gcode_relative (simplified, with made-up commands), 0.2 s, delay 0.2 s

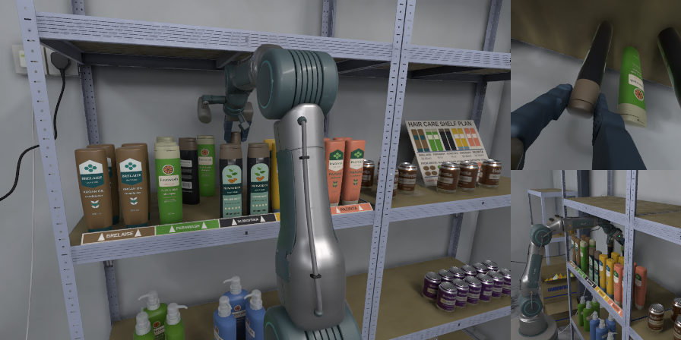R 671 -3 1225, 68 -2 -73, 1 100 -1, 39. Base. Camera -299 193 1333, 93 -28 -22, -29 -96 1

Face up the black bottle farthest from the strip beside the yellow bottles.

G91 G1 X-10.7 Y-0.8 Z0.4 A-0.1 B0.0 C-8.0 S0.0
